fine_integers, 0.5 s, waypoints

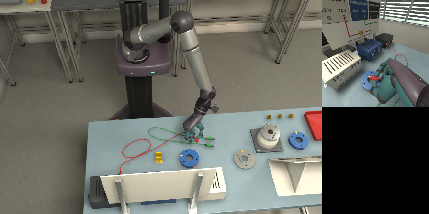R 535 262 116, 50 19 -85, 35 -94 0, 2, tips 18 34 106, 18 57 108, 6 45 65, -10 42 57, -21 41 52. Base. Camera 1313 33 1471, -59 5 -81, 7 100 1
53515,26219,11646,-28824,-5209,-8248,209,1761,3392,10640,1841,5742,10769,643,4461,6465,-992,4217,5738,-2140,4086,5213,0,0,0

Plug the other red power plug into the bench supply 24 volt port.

57844,24957,5946,-30589,207,-7120,0,1788,3705,10512,1941,5441,10569,643,4465,6483,-1003,4213,5720,-2101,4079,5220,1,2,1
